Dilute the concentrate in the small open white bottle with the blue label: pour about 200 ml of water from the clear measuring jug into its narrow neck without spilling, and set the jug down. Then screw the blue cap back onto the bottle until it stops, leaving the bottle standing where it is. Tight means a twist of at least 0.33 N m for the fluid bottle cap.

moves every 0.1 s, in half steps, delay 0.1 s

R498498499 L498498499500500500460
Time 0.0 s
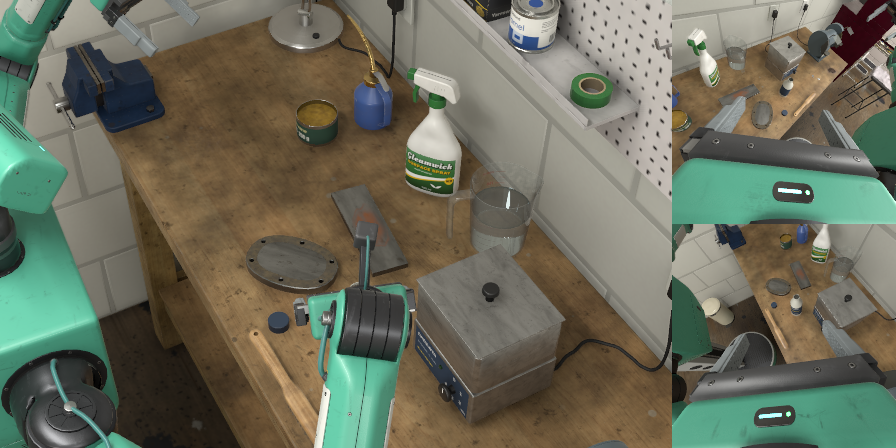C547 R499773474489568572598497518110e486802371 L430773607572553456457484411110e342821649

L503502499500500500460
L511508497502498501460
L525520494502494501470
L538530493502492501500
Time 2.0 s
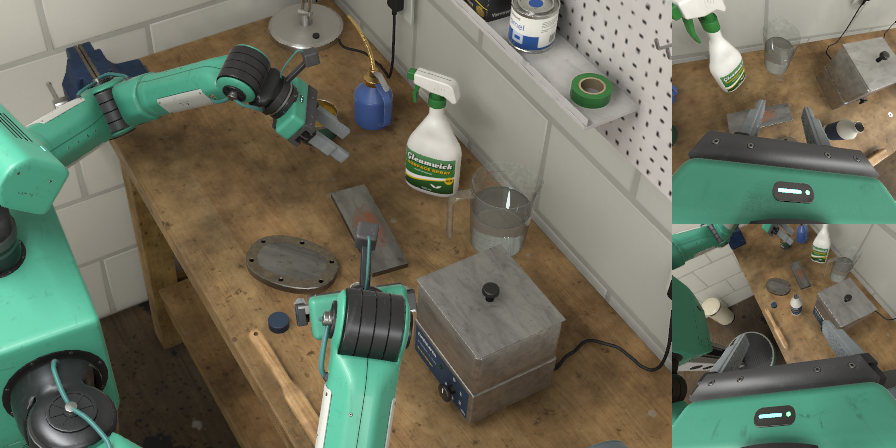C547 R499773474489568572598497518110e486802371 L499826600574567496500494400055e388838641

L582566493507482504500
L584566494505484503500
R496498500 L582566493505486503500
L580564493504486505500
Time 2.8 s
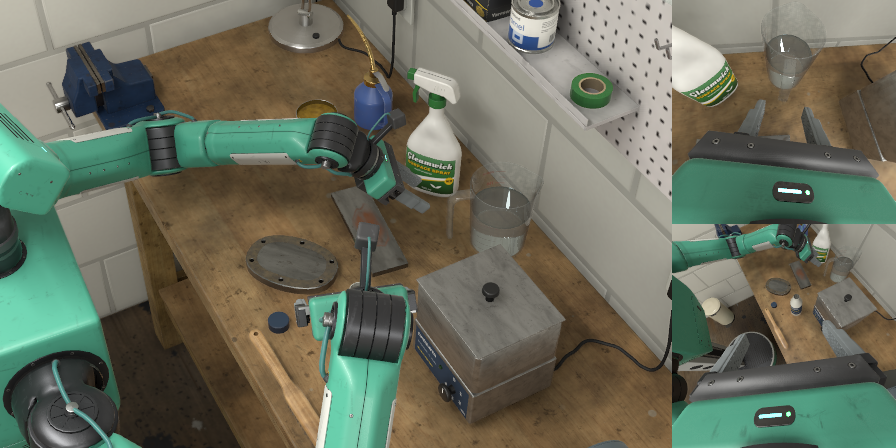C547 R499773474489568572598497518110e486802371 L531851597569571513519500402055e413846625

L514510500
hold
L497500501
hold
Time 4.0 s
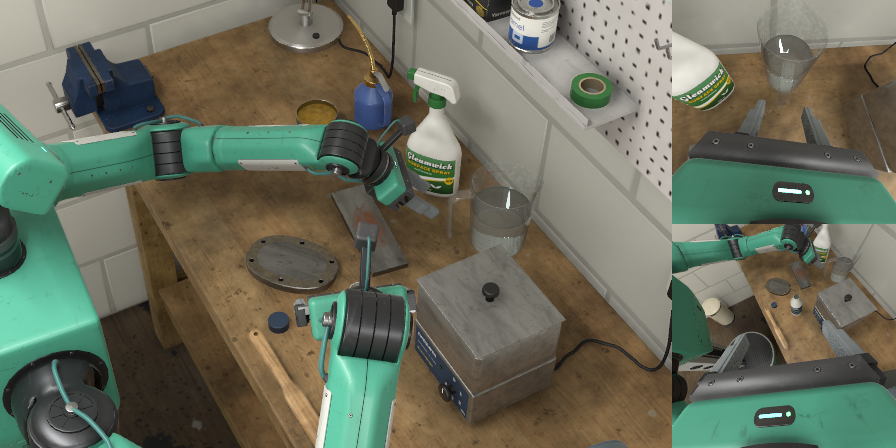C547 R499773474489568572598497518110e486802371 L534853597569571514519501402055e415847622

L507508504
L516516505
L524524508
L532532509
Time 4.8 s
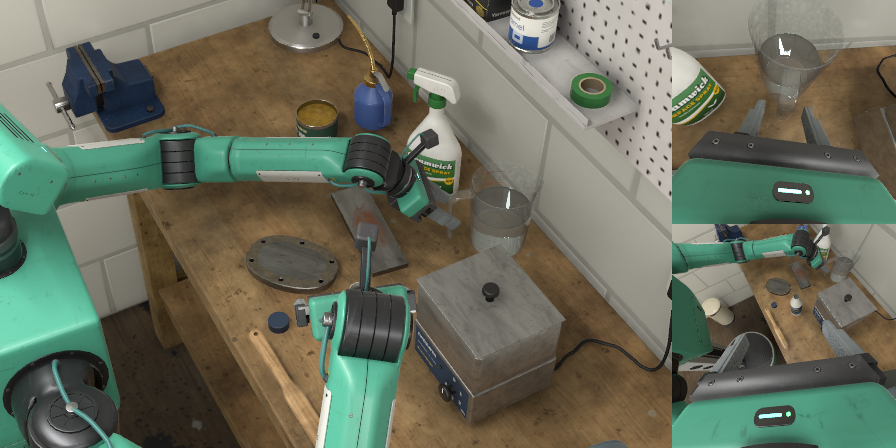C547 R499773474489568572598497518110e486802371 L545864600569571514519501402055e420848618

L517518506
L510510504501500498500
L505504503
hold
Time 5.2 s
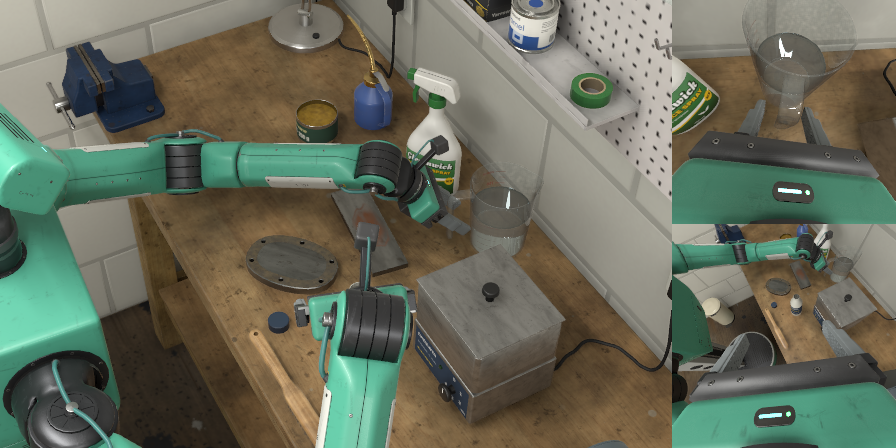C547 R499773474489568572598497518110e486802371 L549868601569571514520500402055e422849615

hold
L497498501500500500460
L497498501500500500460
L497498501500500500460
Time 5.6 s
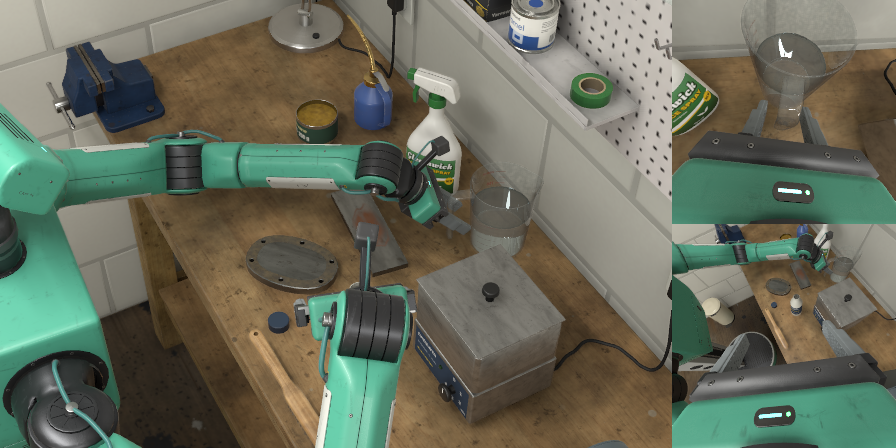C547 R499773474489568572598497518110e486802371 L550868601569571514520500402038e423849615

L497498501500500500473
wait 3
L497496501
L496492502
L494482501
L494472499
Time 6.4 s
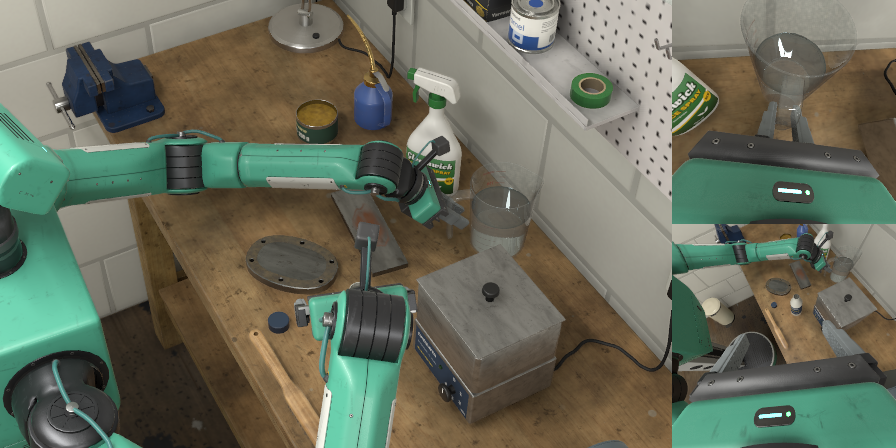C547 R499773474489568572598497518110e486802371 L550868601569571514520500402022e423849615

L490458496
L490448494
L484446495
L484452495
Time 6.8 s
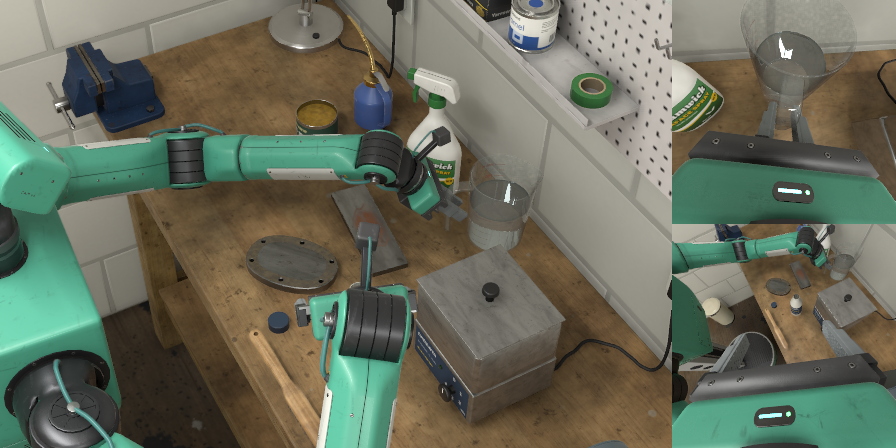C547 R499773474489568572598497518110e486802371 L548861600567572514520500402022e424846616

L489464495
L492476495
hold
hold
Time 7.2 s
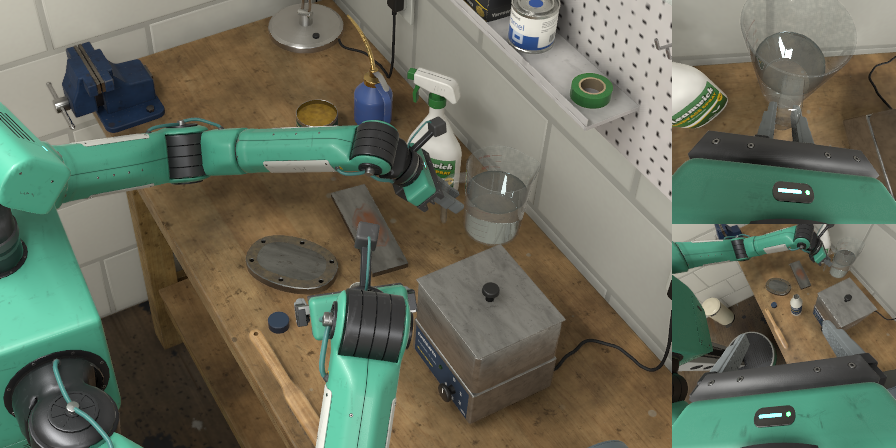C547 R499773474489568572598497518110e486802371 L546856599568572514520500402022e424844617

hold
L489490498501500494500
L481488493501502491500
L470488488501504491500
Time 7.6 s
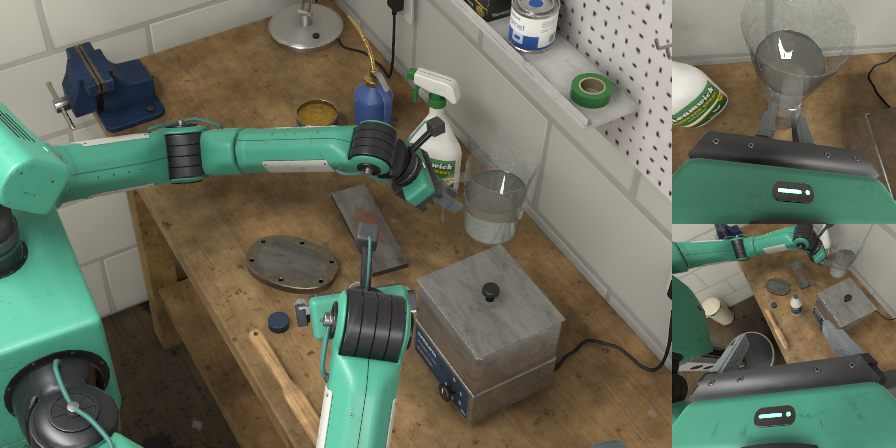C547 R499773474489568572598497518110e486802371 L545856598568572514520500402022e423844617

L460486484501504494500
L447484479500506496500
L437482472501508494500
L426482468501508494500
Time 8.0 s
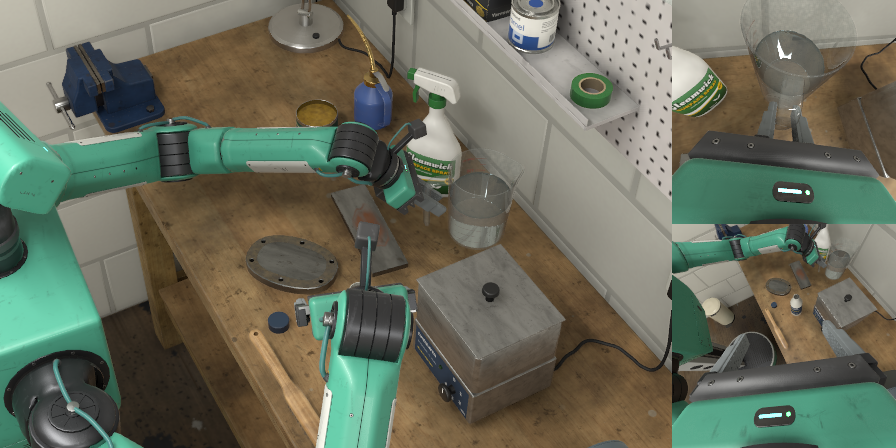C547 R499773474489568572598497518110e486802371 L537854594569571511516500401022e418846621

L416476464500510496500
L406476458499512497500
L396474456501512498500
L393472456500512500500
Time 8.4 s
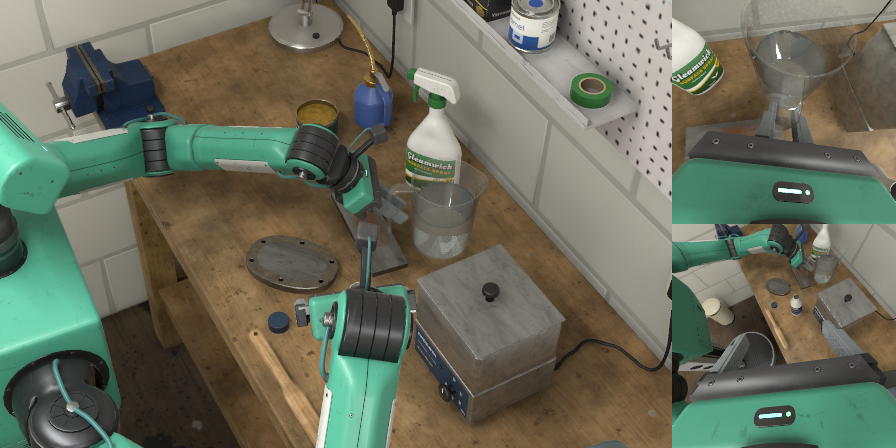C547 R499773474489568572598497518110e486802371 L519851586569572506508501400022e409848626

L393470459500512504500
L393468464500512507500
L392464465500512512500
L395462467500512514500
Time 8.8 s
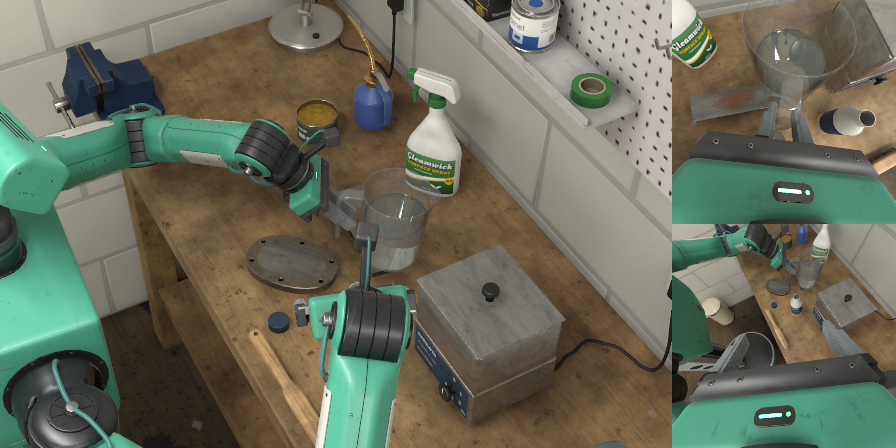C547 R499773474489568572598497518110e486802371 L497846578564577500500501400022e401847632

L399464465502514515500
L408470459503514518500
L415474454503512521500e521450511
L427478452503510521500e524430518
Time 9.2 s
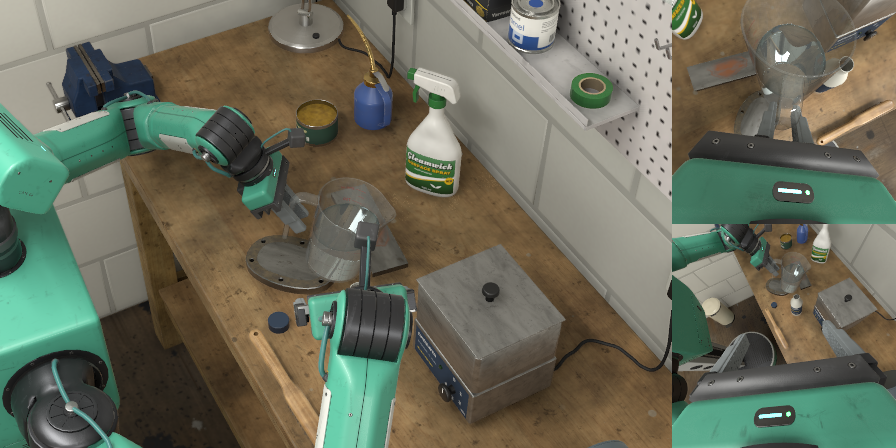C547 R499773474489568572598497518110e486802371 L477841571550587496490502401022e400843635

L435484452503510518500e523422517
L448488455502510515500e526432507
L459494456503508514500e529446502
L473498457503506511500e531454496
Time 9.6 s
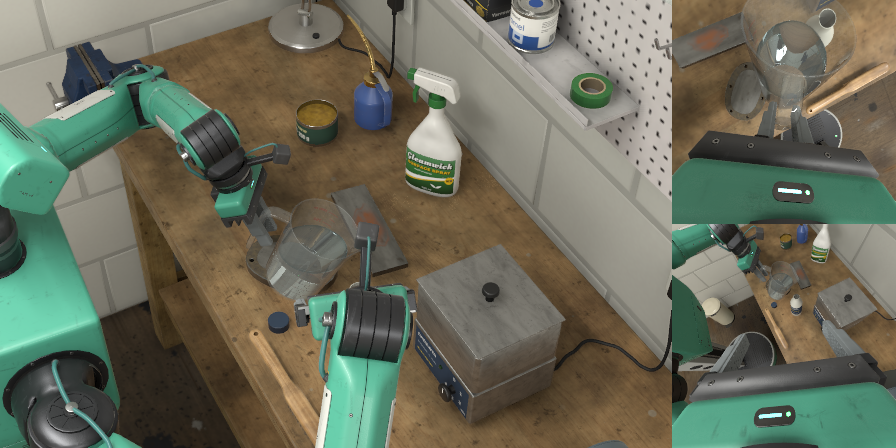C547 R499773474489568572598497518110e486802371 L465839561535594496482502402022e405828638

L482502461500504507500e528458494
L489502469500502504500e521468497
L491500480501502503500e514476497
L495496490e506486499
